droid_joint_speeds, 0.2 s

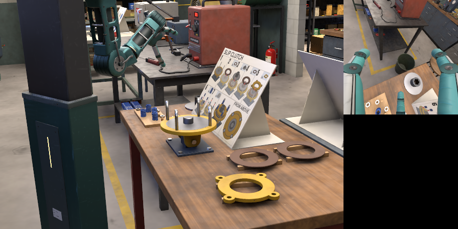R joints -2 -3 126 55 -77 73, 498 136 266, 78 26 -57, 21 -97 -15, 148, tips 0 -84 153, 73 42 153, -73 42 153. Torso joints 824. Base. Camera -868 -1098 529, 72 63 -29, 65 -76 -4

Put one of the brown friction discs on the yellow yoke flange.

[0.00, 0.02, -0.03, 0.00, 0.00, 0.00, 0.00, 0.000, 0.000, 0.000, 0.000, 0.000, 0.000, 0.000, 0.000, 0.000, 0.000, -0.002, 0.000, 0.00]
